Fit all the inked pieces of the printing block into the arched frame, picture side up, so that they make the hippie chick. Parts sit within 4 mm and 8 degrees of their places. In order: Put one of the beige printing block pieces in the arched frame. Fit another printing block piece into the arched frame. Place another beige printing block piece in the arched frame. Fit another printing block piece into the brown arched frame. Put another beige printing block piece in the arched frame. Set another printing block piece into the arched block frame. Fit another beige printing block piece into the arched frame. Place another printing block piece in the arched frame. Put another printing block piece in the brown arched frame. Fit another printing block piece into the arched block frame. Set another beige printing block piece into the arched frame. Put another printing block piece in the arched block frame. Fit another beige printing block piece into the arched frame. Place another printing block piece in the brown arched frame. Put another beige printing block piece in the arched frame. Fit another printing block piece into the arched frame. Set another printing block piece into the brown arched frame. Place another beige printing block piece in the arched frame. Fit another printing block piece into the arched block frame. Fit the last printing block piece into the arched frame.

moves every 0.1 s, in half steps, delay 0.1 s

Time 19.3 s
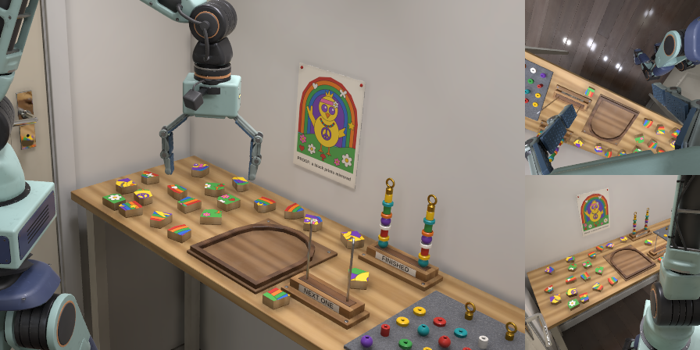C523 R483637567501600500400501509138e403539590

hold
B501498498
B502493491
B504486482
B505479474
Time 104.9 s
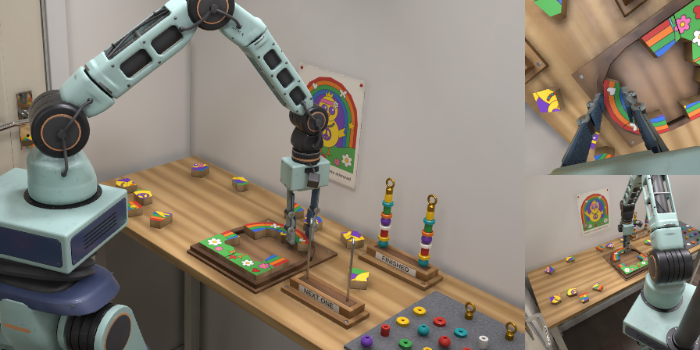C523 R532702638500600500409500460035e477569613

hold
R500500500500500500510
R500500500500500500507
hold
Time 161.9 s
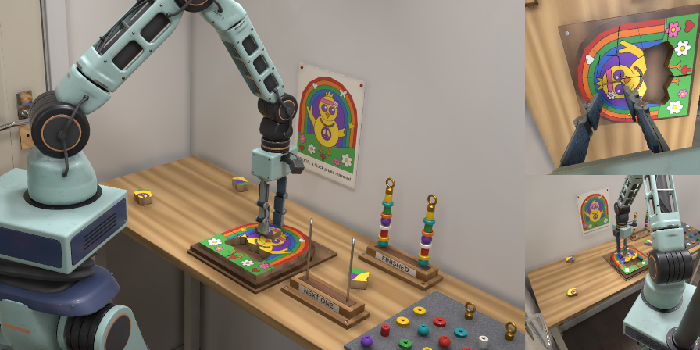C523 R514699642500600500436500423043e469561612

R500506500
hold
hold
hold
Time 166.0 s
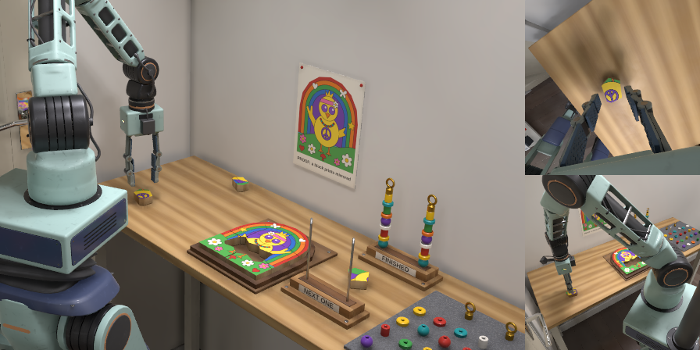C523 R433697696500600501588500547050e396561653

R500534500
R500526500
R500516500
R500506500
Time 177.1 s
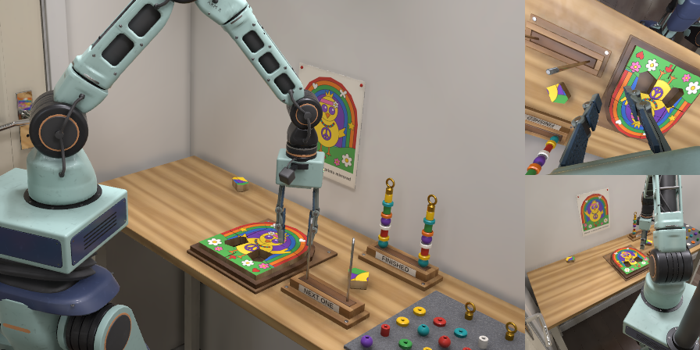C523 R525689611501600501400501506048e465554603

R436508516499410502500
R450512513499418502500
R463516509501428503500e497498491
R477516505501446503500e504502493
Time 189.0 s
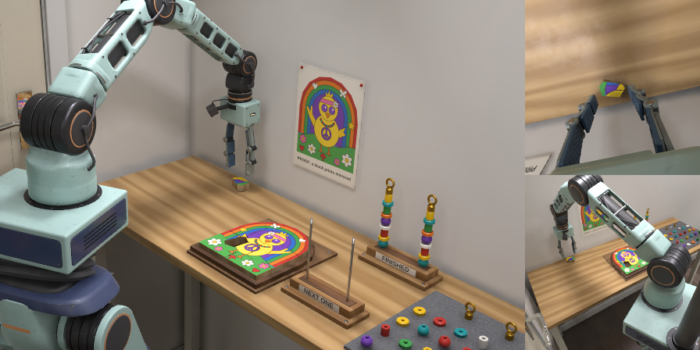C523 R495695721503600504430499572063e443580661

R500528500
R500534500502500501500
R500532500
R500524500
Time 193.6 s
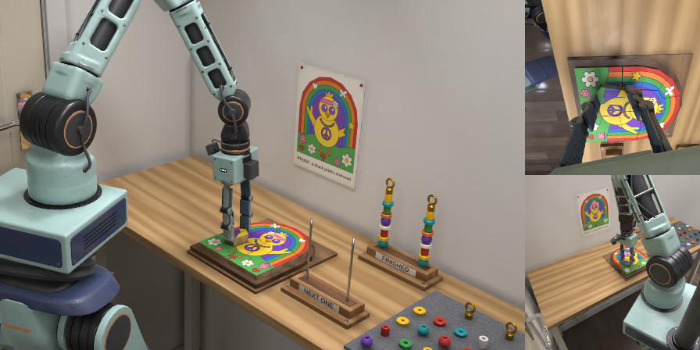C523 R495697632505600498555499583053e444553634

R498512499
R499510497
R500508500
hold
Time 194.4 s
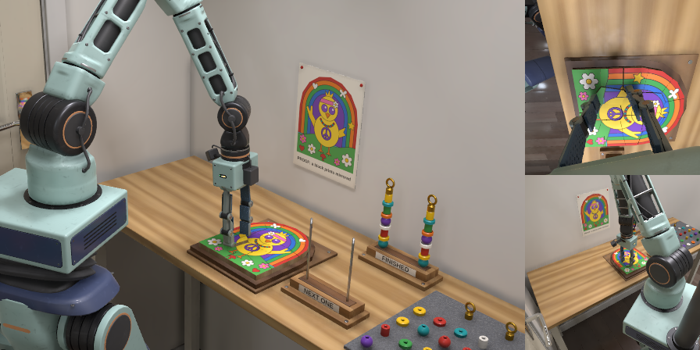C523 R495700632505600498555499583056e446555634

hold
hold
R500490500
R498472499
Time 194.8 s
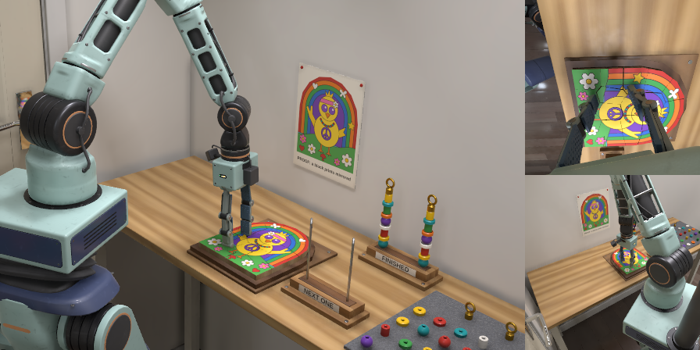C523 R495699632505600498555499583060e446554634

R512452495499500502510
R539440489501500504500
R562436482503500505500
R574438477505500506500
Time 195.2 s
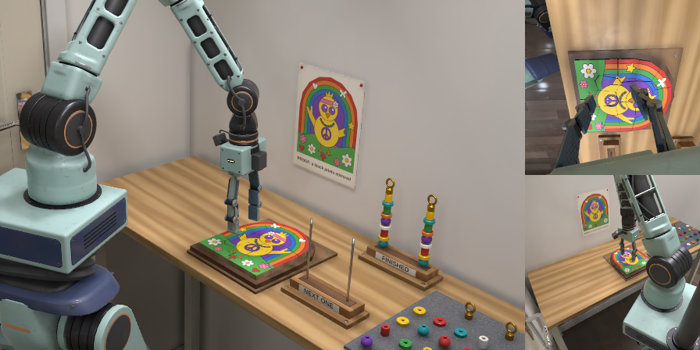C523 R500689630503600498555499584070e442551632

R572446479503500505500
R560460483501500504500
R542474488
R525482493
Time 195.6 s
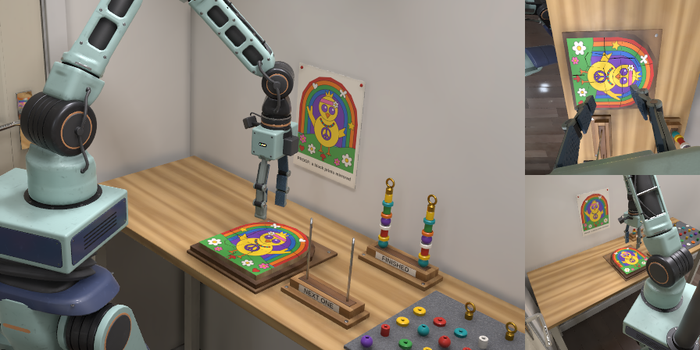C523 R515678626500600500555500584070e447552628

R514490496501500498500
hold
hold
hold
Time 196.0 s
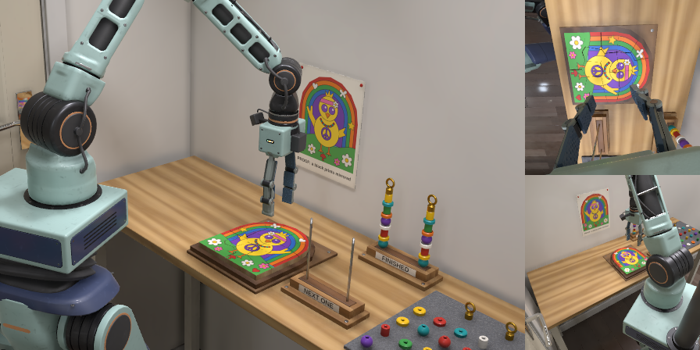C523 R517676625500600500555500584070e448552627

hold
hold
hold
hold
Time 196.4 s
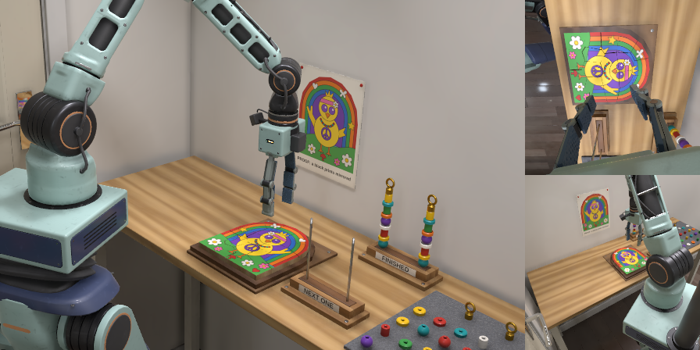C523 R517676626500600500555499584070e448552627

hold
hold
hold
hold
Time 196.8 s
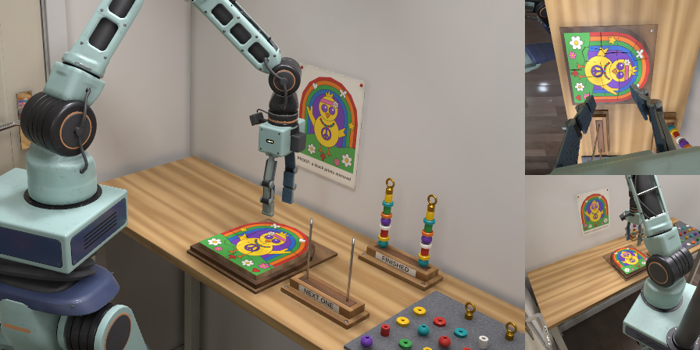C523 R517676626500600500555499584070e448552627

done
